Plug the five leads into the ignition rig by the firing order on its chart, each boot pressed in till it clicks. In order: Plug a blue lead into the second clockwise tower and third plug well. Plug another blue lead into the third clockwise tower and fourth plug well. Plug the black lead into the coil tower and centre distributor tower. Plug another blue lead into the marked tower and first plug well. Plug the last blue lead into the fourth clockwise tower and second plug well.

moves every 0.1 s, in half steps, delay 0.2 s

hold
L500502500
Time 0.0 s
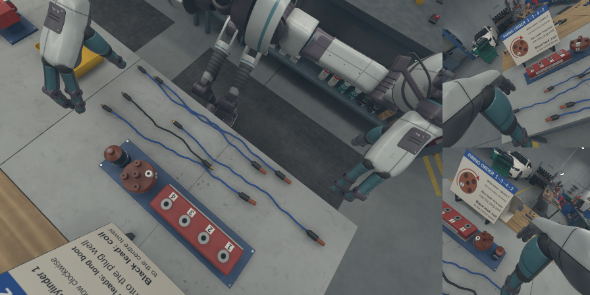C570 R440597320501600499448500415119t521486652i530630654m506630655e378581422 L589607279500600500552500585119t521514652i530370654m506370654e664632353

R500502500
Re498496502 Le500500502
hold
Re498488504 Le502498502
Re497488506 L500504500e500498504
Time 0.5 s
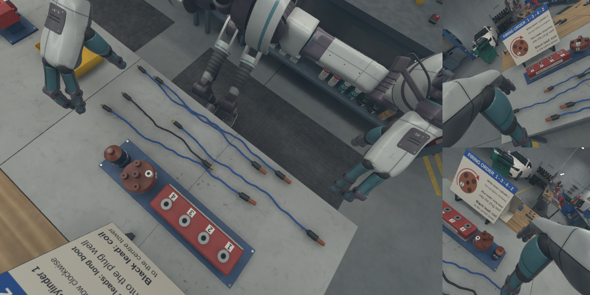C570 R440596320500600499448500415119t521486652i530630654m506630655e378580422 L589607279500600500552500585119t521514652i530370654m506370654e664632353

R500500500e497482506 Le502496504
Re495486506 Le500498504
Re495482506 Le500496504
Re497482506 L498502500e499496506
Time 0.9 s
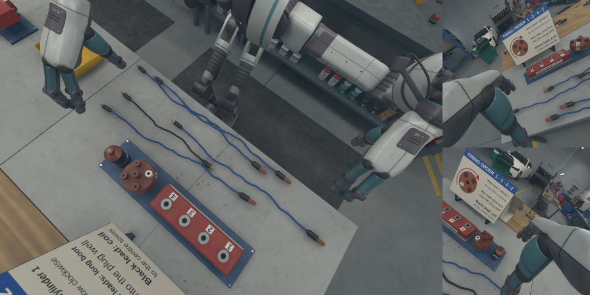C570 R440597320500600500448500415119t521486652i530630654m506630655e378578423 L589607279500600500552500585119t521514652i530370654m506370654e664632354

Re497482506 Le499498506
Re496482504 Le498498504
Re495478506 Le497496506
Re495476506 Le497496508
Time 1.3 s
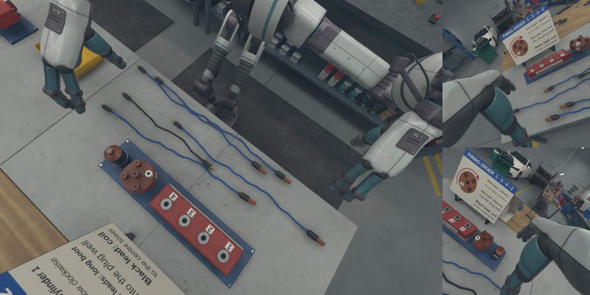C570 R440597320500600500448500415119t521486652i530630654m506630655e377574424 L589607279500600500552500585119t521514652i530370654m506370654e664631355

Re495476506 Le497496508
R500502500e495476506 Le495496508
Re497476508 L498502500e495496510
Re497476506 Le495496510
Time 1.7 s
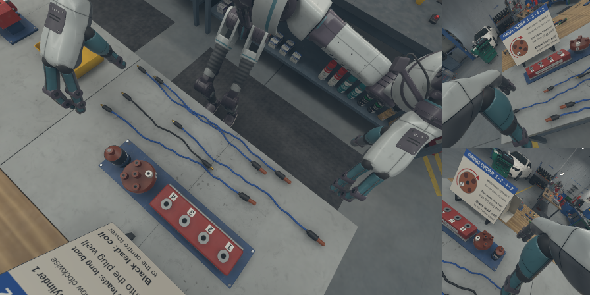C570 R440597320500600500448500415119t521486652i530630654m506630655e376569425 L589607279500600500552500585119t521514652i530370654m506370654e664630356

Re497476506 Le495496510
Re497476506 Le495494510
Re497476506 Le495494510
Re499476506 Le495492512
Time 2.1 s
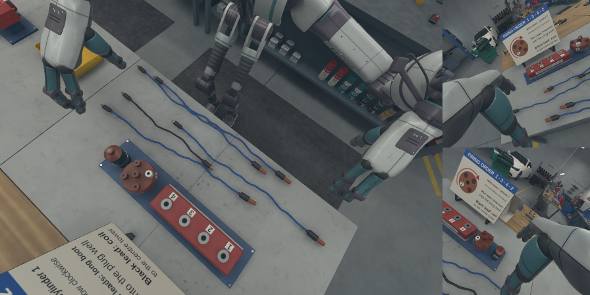C570 R440597320500600500448500415119t521486652i530630654m506630655e376564427 L589608278500600500552500586119t521514652i530370654m506370654e663630358

Re499474506 Le495492512
Re499474506 L500498502e495492512
R500500502e501474506 Le495492512
Re501474508 Le495490514
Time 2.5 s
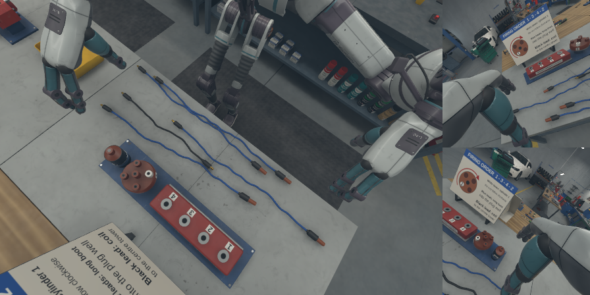C570 R440597320500600500448500415119t521486652i530630654m506630655e376558428 L589607278500600500552500586119t521514652i530370654m506370654e662628361

R500498500e501476506 Le495490512
R500498500e502482504 L498498500e495492510
Re502488504 Le497496506
hold
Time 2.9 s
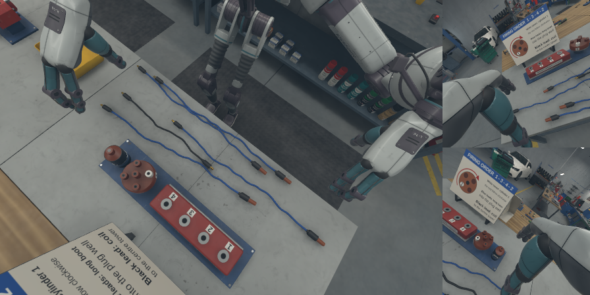C570 R440597320500600500448500415119t521486652i530630654m506630655e376553429 L589607279500600500552500586119t521514652i530370654m506370654e661627363

R500498500
hold
hold
hold
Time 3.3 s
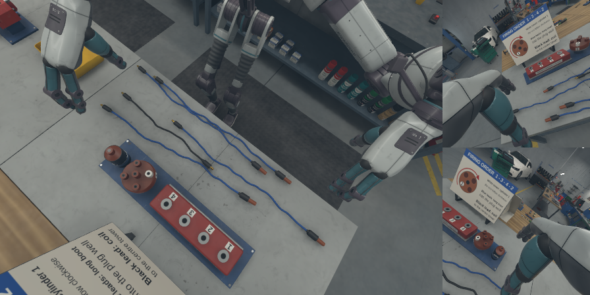C570 R440597320500600500448500415119t521486652i530630654m506630655e376551429 L589607279500600500552500586119t521514652i530370654m506370654e660626364

hold
B499502499
B496505498
B491510497
B487515496
